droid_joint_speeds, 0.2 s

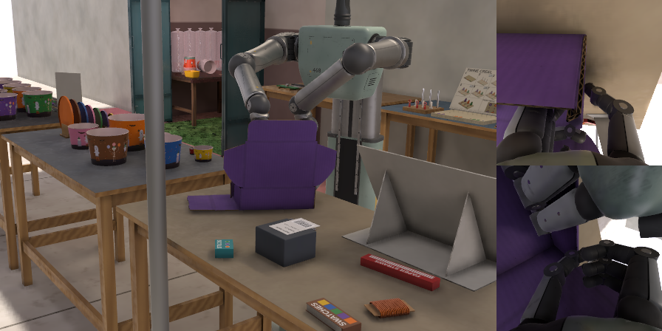R joints 83 0 -112 56 -38 43 27, 536 168 88, -33 63 -70, -58 46 68, 0, tips 0 8 140, 23 11 108, 0 12 108, -23 11 108. L joints 93 8 -128 108 -74 -30 144, 495 128 31, 42 27 -87, -64 77 -7, 6, tips 0 16 144, 23 -9 145, 0 -7 147, -23 -6 146. Torso joints 783. Base. Camera 2153 1114 625, -78 -58 -25, -60 80 1

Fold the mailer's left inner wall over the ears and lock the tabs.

[-0.01, -0.01, -0.01, -0.03, 0.01, 0.00, -0.01, 1.00, 0.000, -0.016, 0.008, 0.000, 0.000, 0.000, 0.000, 0.000, 0.000, 0.000, 0.000, 0.000, 0.00, 0.00, 0.00, 0.00, 0.00, 0.00, 0.00, 1.00, 0.000, -0.005, -0.003, 0.000, 0.000, 0.000, 0.000, 0.006, 0.000, 0.000, 0.005, 0.002, -0.001, 0.000, 0.000, 0.00]
